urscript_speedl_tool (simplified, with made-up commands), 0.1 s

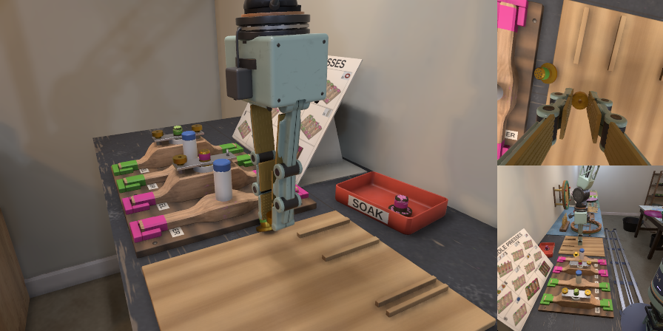R 31 254 464, 1 100 0, 48 -1 -87, 25. Camera 329, -1 37 93, 100 3 0

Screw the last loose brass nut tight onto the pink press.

speedl(in_tool([0.029, -0.086, -0.105, 0.00, -0.01, -1.44]), a=5)
rq_move(232)
